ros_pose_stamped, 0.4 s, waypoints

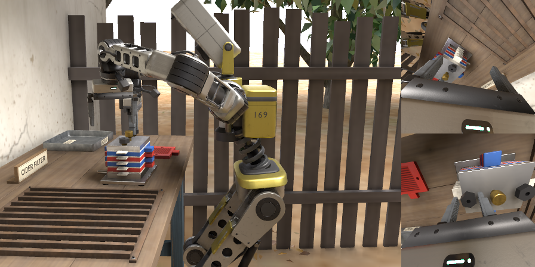R 367 7 152, 0 -1 -100, 3 100 -1, 44. L 396 239 230, 6 -20 -98, 95 30 0, 110. Base. Camera 164 1500 461, -2 -98 -21, -100 2 0
right_pose: {position: {x: 0.3674, y: 0.0074, z: 0.1516}, orientation: {x: 0.015, y: 1.000, z: -0.004, w: 0.000}}
right_gripper: {position: 0.0443}
left_pose: {position: {x: 0.3956, y: 0.2393, z: 0.2301}, orientation: {x: 0.588, y: 0.802, z: -0.062, w: 0.083}}
left_gripper: {position: 0.1100}
base: {forward: 0.0000, left: 0.0000, turn_left: 0.000}

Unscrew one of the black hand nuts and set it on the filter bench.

right_pose: {position: {x: 0.3673, y: 0.0074, z: 0.1516}, orientation: {x: 0.013, y: 1.000, z: -0.003, w: 0.000}}
right_gripper: {position: 0.0100}
left_pose: {position: {x: 0.3957, y: 0.2391, z: 0.2302}, orientation: {x: 0.588, y: 0.802, z: -0.062, w: 0.083}}
